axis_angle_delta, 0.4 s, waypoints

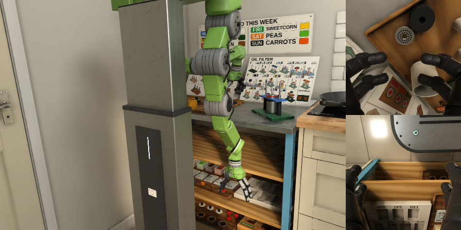R 211 -181 514, 0 0 -100, 0 100 0, 126, tips 18 -74 147, 18 74 147, -18 74 147, -18 -74 147. L 626 47 926, 13 22 -97, -86 51 0, 46, tips 18 31 131, 18 -31 130, -18 -31 130, -18 31 130. Base. Camera -904 -747 1247, 74 62 -25, 63 -77 -6

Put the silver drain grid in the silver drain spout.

right position: 0.0 0.0 0.0; index: 0.0 0.0 0.0
left position: -0.2 0.0 -5.7; rotation: 0.00 0.51 -0.86 0.1; gripper: 4.6; thumb: 0.0 0.0 0.1; index: 0.0 0.0 0.0; middle: 0.0 0.0 0.0; ring: 0.0 0.0 0.0
base: 0.0 0.0 0.0
